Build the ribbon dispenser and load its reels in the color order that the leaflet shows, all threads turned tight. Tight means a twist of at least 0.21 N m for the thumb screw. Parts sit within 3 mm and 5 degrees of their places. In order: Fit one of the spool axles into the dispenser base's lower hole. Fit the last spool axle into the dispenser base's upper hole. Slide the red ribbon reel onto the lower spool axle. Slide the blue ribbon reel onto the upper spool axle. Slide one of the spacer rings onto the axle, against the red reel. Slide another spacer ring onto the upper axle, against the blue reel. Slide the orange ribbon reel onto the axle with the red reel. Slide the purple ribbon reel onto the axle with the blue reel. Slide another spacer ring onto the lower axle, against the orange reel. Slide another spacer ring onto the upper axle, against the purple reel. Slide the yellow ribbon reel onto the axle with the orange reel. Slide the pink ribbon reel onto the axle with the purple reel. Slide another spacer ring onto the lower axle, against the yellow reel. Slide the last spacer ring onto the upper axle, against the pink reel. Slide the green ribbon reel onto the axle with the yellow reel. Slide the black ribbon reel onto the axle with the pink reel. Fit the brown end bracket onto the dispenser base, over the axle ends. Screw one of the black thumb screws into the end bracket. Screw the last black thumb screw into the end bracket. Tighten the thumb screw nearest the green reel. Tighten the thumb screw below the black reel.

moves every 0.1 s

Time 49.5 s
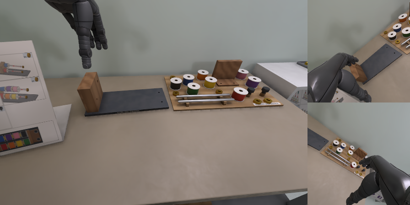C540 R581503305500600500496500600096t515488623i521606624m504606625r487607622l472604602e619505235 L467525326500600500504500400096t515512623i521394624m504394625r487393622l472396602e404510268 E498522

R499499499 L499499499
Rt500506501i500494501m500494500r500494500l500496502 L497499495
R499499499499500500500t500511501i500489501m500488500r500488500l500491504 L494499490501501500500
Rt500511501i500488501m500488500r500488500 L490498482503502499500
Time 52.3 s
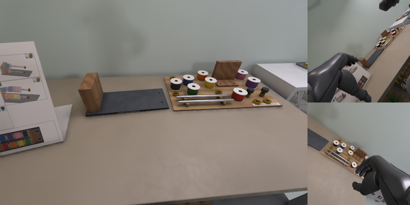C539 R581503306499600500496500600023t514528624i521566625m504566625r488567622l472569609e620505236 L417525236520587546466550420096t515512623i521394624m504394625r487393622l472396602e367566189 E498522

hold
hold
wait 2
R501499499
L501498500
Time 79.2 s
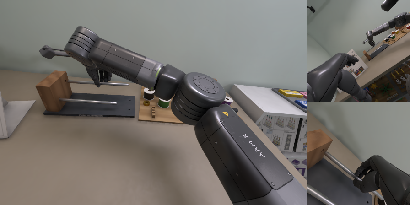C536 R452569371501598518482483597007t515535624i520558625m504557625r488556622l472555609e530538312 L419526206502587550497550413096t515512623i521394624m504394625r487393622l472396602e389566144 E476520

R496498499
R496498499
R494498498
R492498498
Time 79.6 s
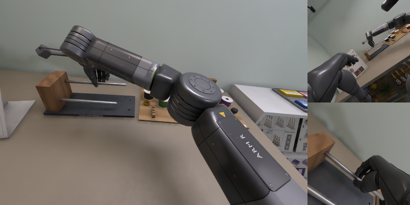C536 R449568370501598518482483597007t515535624i520558625m504557625r488556622l472555609e527538311 L419526206502587550497550413096t515512623i521394624m504394625r487393622l472396602e389566144 E476520

R490499498
R490499499
R490499498
R490498498t498510497i500494498r500499500
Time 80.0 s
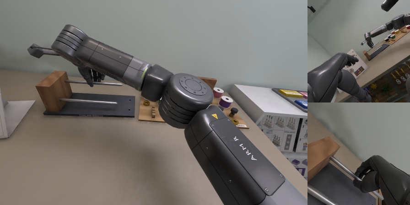C536 R445569370501598518482483597007t515535624i520558625m504557625r488556622l472555609e522539308 L419526206502587550497550413096t515512623i521394624m504394625r487393622l472396602e389566144 E476520

R491498498
R493498499
R497498499
hold
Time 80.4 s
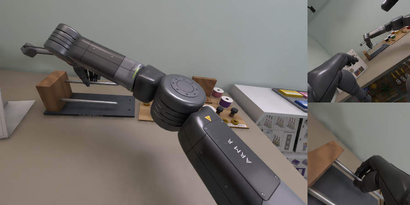C536 R441569370501598518483483597007t514535624i521558625m504557625r488556622l472555609e518539306 L419526206502587550497550413096t515512623i521394624m504394625r487393622l472396602e389566144 E476520

hold
R501499499499499500500t500505498i500497499m500499499
Rt501500500i500499500m500499500r500500501
Rt500499500i500501500m500501500r500501500l500501500
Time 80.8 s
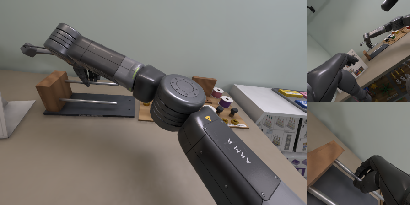C536 R441569370501599517482484597008t514535624i521558625m504558625r488556622l472555609e518539306 L419526206502587550497550413096t515512623i521394624m504394625r487393622l472396602e389566144 E476520

R501498499501500501500t500499500i500502500m500502500r500502500l500502500
Rt500498500i500502500m500503500r500503499l500503500
R502497500t500498500i500503500m500503500r500504500l500504500
R501492500t500492500i500508500m500509500r500509500l500512500
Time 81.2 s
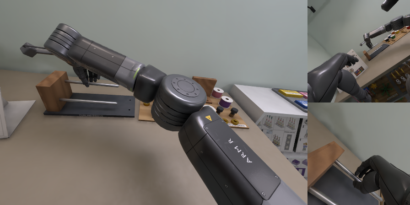C536 R441568370501598518482483597014t514532624i521561625m504561625r488559622l472558609e518539307 L419526206502587550497550413096t515512623i521394624m504394625r487393622l472396602e389566144 E476520

R501484499t500492500i500508500m500509500r500509500
R502476497r500508500l500508500e494484494
R503471494l500506500
R503471491l500504500
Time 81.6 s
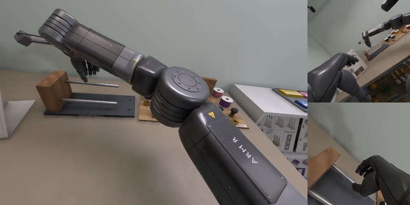C536 R441560369501598518482483597029t514524624i521569625m504569625r488569622l472570609e517533305 L419526206502587550497550413096t515512623i521394624m504394625r487393622l472396602e389566144 E476520

R502475489t501500500
R502484493
R502493497
hold
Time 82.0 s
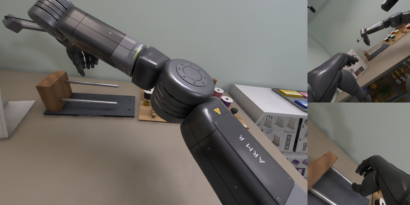C536 R442553366501598518482483597030t515524624i521569625m504570625r488569622l472572609e517530304 L419526206502587550497550413096t515512623i521394624m504394625r487393622l472396602e389566144 E476520

hold
R501499499
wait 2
R502499499
hold
R502498499
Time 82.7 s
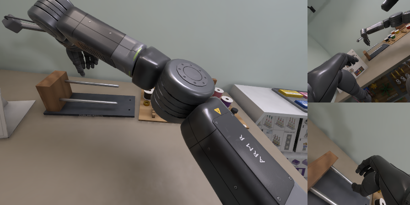C536 R442553366501598517482483597030t515524624i521569625m504570625r488569622l472572609e518530304 L419526206502587550497550413096t515512623i521394624m504394625r487393622l472396602e389566144 E476520

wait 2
Rt500499500i500502500m500499500
Rt499491502i499511502m500491494r500496497l500499500
Rt499479502i497524502m501478478r501481485l503486495
Rt500470500i495529499m501478463r502470464l507470479
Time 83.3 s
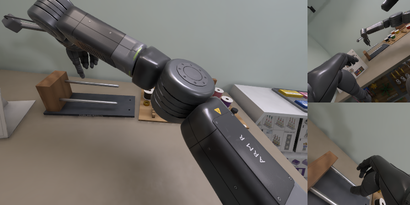C536 R442553366501598517482483597045t514509627i520587628m507553610r488555612l474562606e517530304 L419526206502587550497550413096t515512623i521394624m504394625r487393622l472396602e389566144 E476520

Rt501473497i497524496m499486460r502478455l506470462
Ri496516496m501494473r501492463l504485461
Ri498506498m501498491r501500484l500497474
Rm501500496r500500497
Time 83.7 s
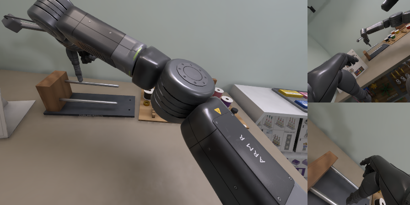C536 R442553366501598518482483597071t515488623i516606624m506543577r490540569l479539563e517530304 L419526206502587550497550413096t515512623i521394624m504394625r487393622l472396602e389566144 E476520

Rr500500498l500500496
Rr500501497l500500498
R505500499500500499500t500507501i500496501
R511501499
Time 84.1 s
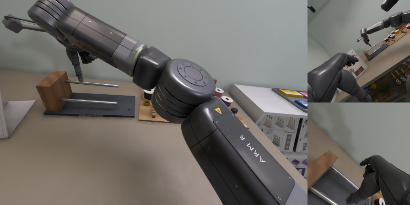C536 R443554366501598518482483597066t515492624i515603625m506544575r490540567l478539560e518530304 L419526206502587550497550413096t515512623i521394624m504394625r487393622l472396602e389566144 E476520

R520502499500500498500t500506501i500495501
R528503499500500496500t500504501i500494501m500500499r500500499
R537504498499500495500t500501500i500497500
R546506498499500494500
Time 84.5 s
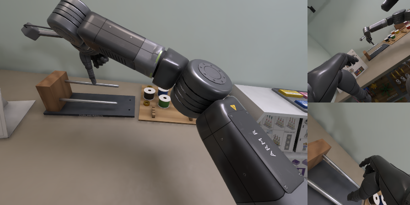C536 R455555365507598517481484597059t515496624i516597625m506544574r490540566l478539560e529531309 L419526206502587550497550413096t515512623i521394624m504394625r487393622l472396602e389566144 E476520

R553507498499500493500e544499514
R556508498499500492500e545499511
R557507497499501491500e546499507
R557509497499500491500
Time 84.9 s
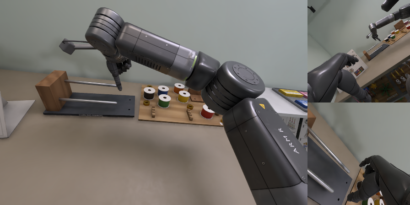C536 R475559364516597517480487597060t515496624i516598625m506544574r490540566l478539560e548531314 L419526206502587550497550413096t515512623i521394624m504394625r487393622l472396602e389566144 E476520

R557507497499500491500
R558508497499500491500
R558508497499500491500e545503497
R557508498499500492500e543503495
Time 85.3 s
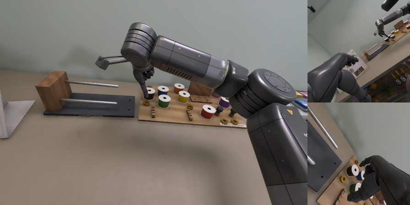C536 R501563363530594517478490597060t515496624i516598625m506544574r490540566l478539560e567533314 L419526206502587550497550413096t515512623i521394624m504394625r487393622l472396602e389566144 E476520

R557508498499500492500e541504493
R557509498499501491500e541506491
R557508497499501492500e541506488
R557509497499500492500e541508486
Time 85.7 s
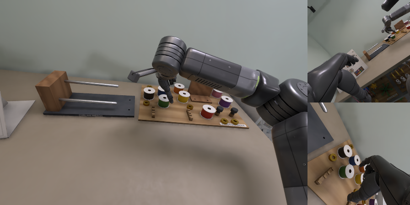C536 R525567362540590515477494597060t515496624i516598625m506544574r490540566l478539560e585535310 L419526206502587550497550413096t515512623i521394624m504394625r487393622l472396602e389566144 E476520

R557508497500500492500e539508484
R556509497500500491500e538509482
R556508498499500491500
R556508498499500492500
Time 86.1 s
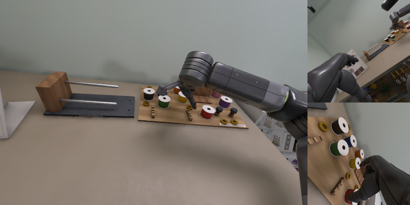C536 R549571362551585515476497597060t515496624i516598625m506544574r490540566l478539560e601539303 L419526206502587550497550413096t515512623i521394624m504394625r487393622l472396602e389567144 E476520

R554508497499500492500
R548507497500500493500
R539505498500500494500
R531505498500500496500
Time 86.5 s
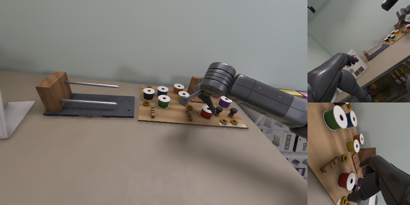C536 R566573361558580515476499597060t515496624i516598625m506544574r490540566l478539560e613544294 L419526206502587550497550413096t515512623i521394624m504394625r487393622l472396602e389567144 E476520

R520503499500500497500
R509501499
hold
hold
hold
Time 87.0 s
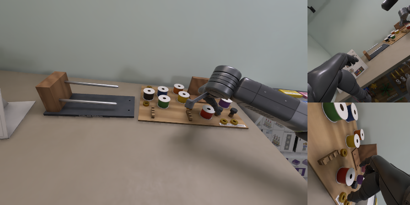C536 R571574361560579515476500597060t515496624i516598625m506544574r490540566l478539560e616546291 L419526206502587550497550413096t515512623i521394624m504394625r487393622l472396602e389567144 E476520

hold
R500499500
hold
R500499500
R500499500
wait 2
R500505500t500507500i500493500
R500511500t500512500i500487500
R500514500t500513500i500486500
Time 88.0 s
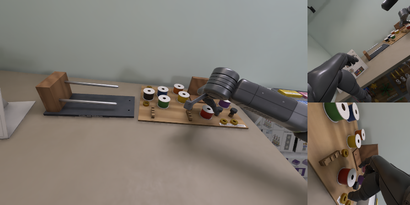C536 R571576361560579515476500597049t515502624i516590625m506544574r490540566l478539560e616546292 L419526206502587550497550413096t515512623i521394624m504394625r487393622l472396602e389567144 E476520

R500514500t499512500i499487500
R500511499t499512500i499494500
R501508499t500504500i500495500
Rt501499500i501498500
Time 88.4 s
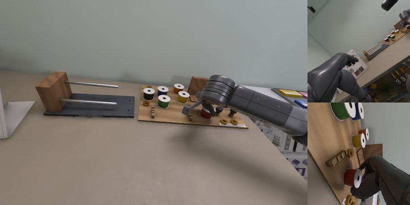C536 R571581361560579515476500597033t514514624i515580625m506544574r490540566l478539560e616548291 L419526206502587550497550413096t515512623i521394624m504394625r487393622l472396602e389567144 E476520

R500500500t502502500i501493500m500500499r500500499l501500499
R500492500t501508499i501490499m500500497r500500497l501500497e500495500
R499484500t501511499i501489499e498492501
R495477499499501501500t500513499i501488499m500500497r500500497l501500497
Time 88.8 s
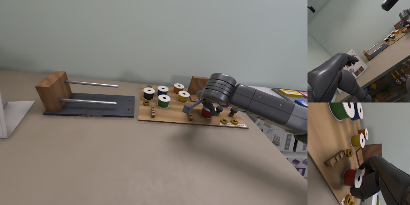C536 R571579361560579515476500597033t516513624i515578625m506544571r490540563l479539557e616546291 L419526206502587550497550413096t515512623i521394624m504394625r487393622l472396602e388566144 E476520

R489475499499501503500m500500497r500500497l501500497
R479479499498501506500m500500497
R473486499497502509500i501488498m500500497r500500497l500500498
R470491499496503513500m500500497l500500498
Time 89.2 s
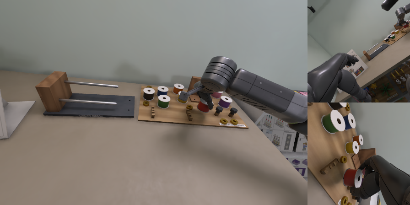C536 R564572361555582512477501597032t515513624i515578626m506544568r491540561l480539555e611543296 L419526206502587550497550413096t515512623i521394624m504394625r487393622l472396602e388567144 E476520

R473494499495504516500m500500497r500501497
R474496498495504518500
R475497498495504519500m500500497r499501498l500501499e496496503
R476498499494504519500
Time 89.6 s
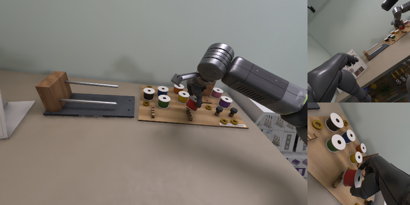C536 R551570360532595503483503598032t515513625i515577625m506544564r490541557l479539553e608541298 L419526206502587550497550413096t515512623i521394624m504394625r487393622l472396602e389567144 E476520

R476498499494504519500
R475499499494504519500m500501499r500501499l500501499
R476500499495504519500
R476500499495504519500
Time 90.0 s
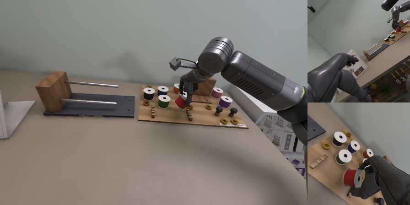C536 R541570359509599494487507599033t515513625i515577625m506545562r490542556l478541552e606542300 L419526206502587550497550413096t515512623i521394624m504394625r487393622l472396602e389566144 E476520

R476501498495504519500
R476501498494504519500
R476502499494504519500
R476502499494504519500
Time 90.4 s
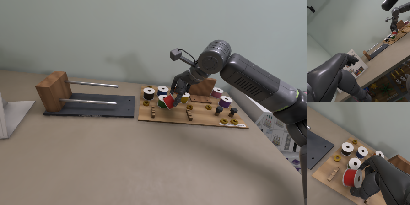C536 R528571359478597485490513599033t515513625i515577625m506545562r490542556l478541551e605544301 L419526206502587550497550413096t515512623i521394624m504394625r487393622l472396602e389566144 E476520

R476503498495504519500
R476503498495504519500e501506500
R476504498495504519500e501506500
R476505498494504519500
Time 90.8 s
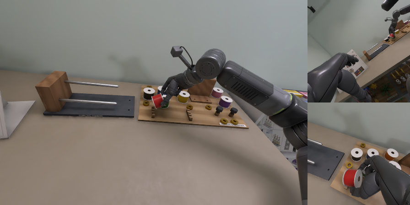C536 R516572358453586480492518598033t515513625i515577625m506545562r490542556l478541551e606547301 L419526206502587550497550413096t515512623i521394624m504394625r487393622l472396602e388566144 E476520

R476506497494504519500
R474506497494505519500
R471507497495505518500
R466509497496503516500
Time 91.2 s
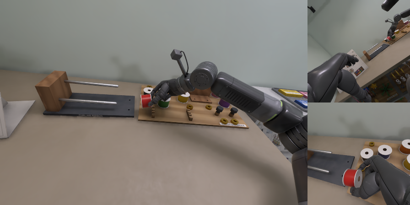C536 R505575357431569478493524597033t515513625i515577625m506545562r490542556l478541551e605552301 L419526206502587550497550413096t515512623i521394624m504394625r487393622l472396602e388566144 E476520

R463511497497502512500
R468512497498502507500e485505510
R476511497e486501509
R487506498
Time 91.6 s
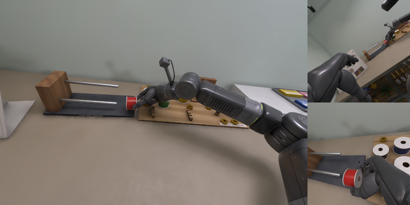C536 R491579356423559477492526596033t515513625i515577625m506545562r490542556l478541551e600554305 L419526206502587550497550413096t515512623i521394624m504394625r487393622l472396602e389566144 E476520

hold
hold
hold
hold
R494499499
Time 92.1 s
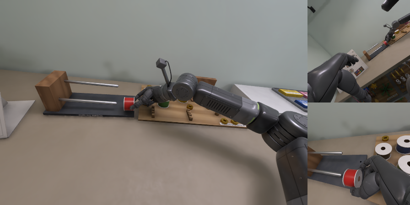C536 R490580356423559478492526596033t515513625i515577625m506545562r490542556l478541551e599554306 L419526206502587550497550413096t515512623i521394624m504394625r487393622l472396602e388566144 E476520

R487500500
R483500499
R486499499
R488498498
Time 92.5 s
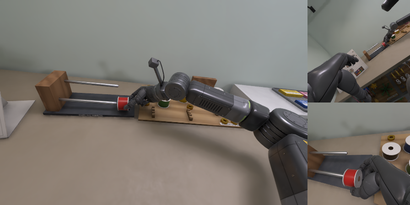C536 R483580356423559477492526596033t515513625i515577625m506545562r490542556l478541551e594555309 L419526206502587550497550413096t515512623i521394624m504394625r487393622l472396602e389566144 E476520

R489498498
R487499499
R483499499
R479498498
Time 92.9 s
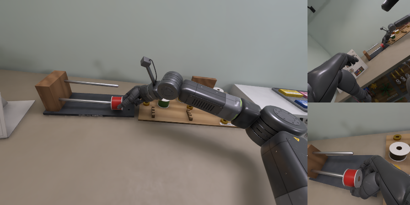C536 R477580356423560477492526596033t515513625i515577625m506545562r490542556l478541551e589555311 L419526206502587550497550413096t515512623i521394624m504394625r487393622l472396602e388566144 E476520

R477498497
R480498498
R485498499e486496505
R492498499
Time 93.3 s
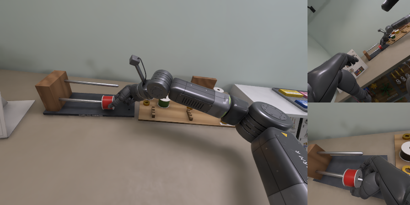C536 R469580355423560477492526596033t515513625i515577625m506545562r490542556l478541551e582554313 L419525205502587550497550413096t515512623i521394624m504394625r487393622l472396602e389566144 E476520

hold
Rt502513498r500501499l500501499
hold
hold
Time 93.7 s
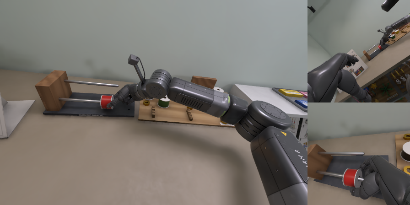C536 R469580355423559477492526596032t516513624i515577625m506545562r490543555l478542550e582554314 L419525205502587550497550413096t515512623i521394624m504394625r487393622l472396602e388566144 E476520

hold
R502499499
hold
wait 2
R501499500500499500500t500506500i500494500
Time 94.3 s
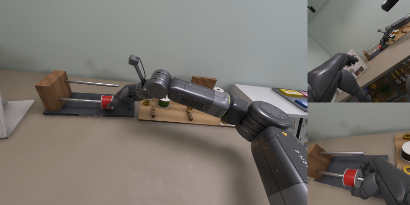C536 R469580355423559478492526596032t516513624i515577625m506545562r490543555l478542550e582554314 L419525205502587550497550413096t515512623i521394624m504394625r487393622l472396602e389566144 E476520

Rt499500500i500499500
Rt500499500i500501500
Rt500499500i500501500
Rt500498500i500502500
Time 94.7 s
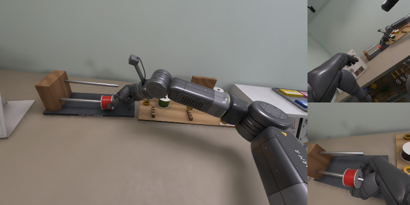C536 R469580355423560477491526596035t515512624i515579626m506545562r490543555l478542550e582554314 L419525205502587550497550413096t515512623i521394624m504394625r487393622l472396602e389566144 E476520

R502498499t500497500i500503500
R506493501t500492500i500509500m500499504r500498503l500499503
R512488504t500488500i500513500m500498507r500498506
R520482508500501499500t500487500i500515500m500499508r500499504l501498506
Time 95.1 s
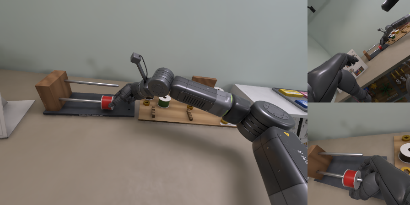C536 R471578356423560477491526596047t515504624i515589626m506544566r490541558l478541553e583553313 L419525205502587550497550413096t515512623i521394624m504394625r487393622l472396602e389566144 E476520

R526480511500501497500m500500506r500499506l501499503
R529481515501501492500m500500505
R528487517501501486500r500500504l500500502
R524490517501501482500r500500502
